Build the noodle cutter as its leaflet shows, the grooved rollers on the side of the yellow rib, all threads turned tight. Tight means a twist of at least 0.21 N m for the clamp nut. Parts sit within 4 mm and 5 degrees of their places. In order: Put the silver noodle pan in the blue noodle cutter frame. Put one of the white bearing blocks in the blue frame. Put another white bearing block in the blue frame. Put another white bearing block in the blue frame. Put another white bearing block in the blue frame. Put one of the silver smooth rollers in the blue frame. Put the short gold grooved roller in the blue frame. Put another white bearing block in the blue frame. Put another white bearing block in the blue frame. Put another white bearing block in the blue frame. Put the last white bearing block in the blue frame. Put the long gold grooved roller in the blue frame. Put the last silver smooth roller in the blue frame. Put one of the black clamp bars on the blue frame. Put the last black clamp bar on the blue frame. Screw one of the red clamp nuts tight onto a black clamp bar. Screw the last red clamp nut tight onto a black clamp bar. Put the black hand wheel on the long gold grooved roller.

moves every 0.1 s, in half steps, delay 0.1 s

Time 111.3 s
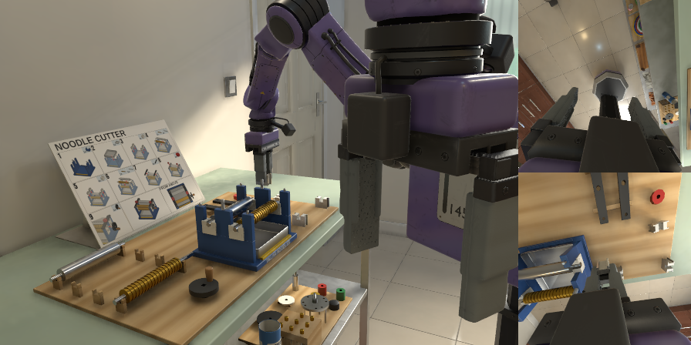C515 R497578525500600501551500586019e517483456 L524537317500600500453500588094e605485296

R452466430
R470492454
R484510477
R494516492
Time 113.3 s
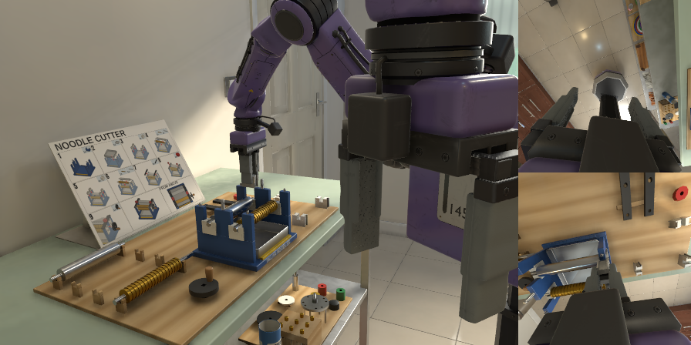C515 R490577514499600501551500586019e518483445 L524537317500600500453500588094e605485296

R500514500e495504503
R500512500e495504503
R502514501
R502514501
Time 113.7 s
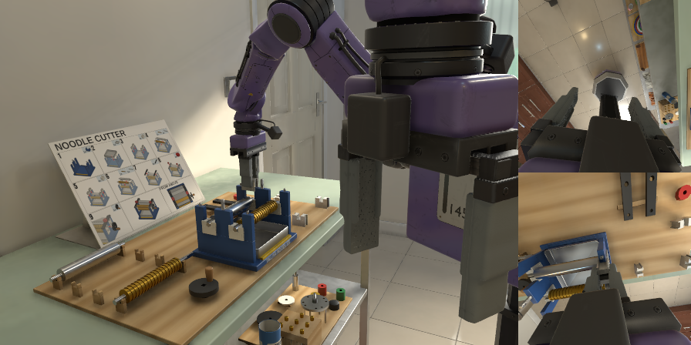C515 R490579514499600501551500586019e517483446 L524537317500600500453500588094e605486296

R500514500
R500514500
R500512500
R501512498
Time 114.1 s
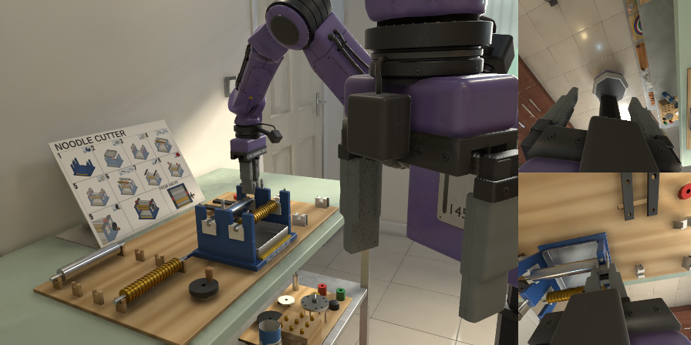C515 R490581514499600501551500586019e516484446 L524537317500600500453500588094e605486296

R502514499
R502514499
R500512500
hold
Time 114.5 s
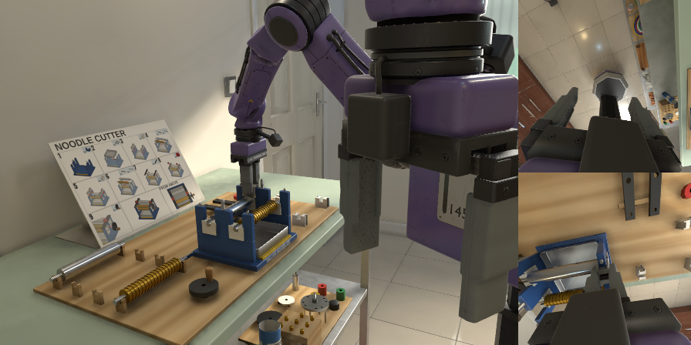C515 R490584514499600501551500586019e516485447 L524537317500600500453500588094e605486296

hold
hold
R500500500500500500513
hold
